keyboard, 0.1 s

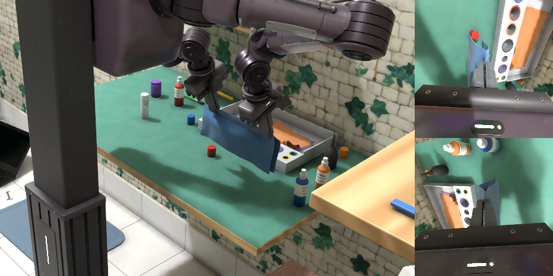R 183 671 1289, 28 92 27, -66 39 -64, 2. L 51 673 1426, 28 92 27, 66 -39 64, 2. Base. Camera 852, 2 48 88, 100 -5 0

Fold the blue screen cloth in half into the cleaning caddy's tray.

R> d2 r1 w10 i1 l1 x2 L> d1 w10 l1 x2
